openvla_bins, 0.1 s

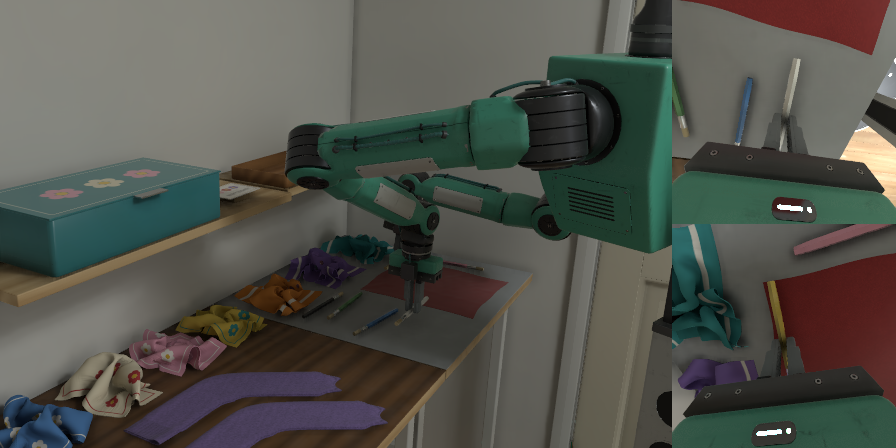R 174 87 1929, -14 92 36, 85 30 -42, 10. L 173 185 1596, -2 96 29, 87 16 -47, 10. Base. Camera 689, 3 -95 -30

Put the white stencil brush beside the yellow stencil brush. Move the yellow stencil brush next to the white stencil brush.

132 131 118 128 128 128 0 128 125 133 129 128 130 0 128 128 128
